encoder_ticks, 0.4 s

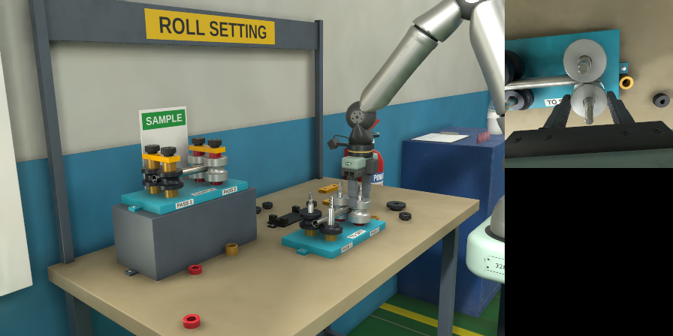R joints 94 16 14 128 -6 37 14, 97 -381 939, 0 0 -100, -100 0 0, 57. Torso joints 519. Base. Camera 1135 193 1272, -72 -66 -20, -67 74 -3
3120,2226,2208,3499,1980,2473,2209,57,519,0,0,2048

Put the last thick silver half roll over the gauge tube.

3119,2227,2207,3499,1980,2472,2210,67,519,0,0,2048
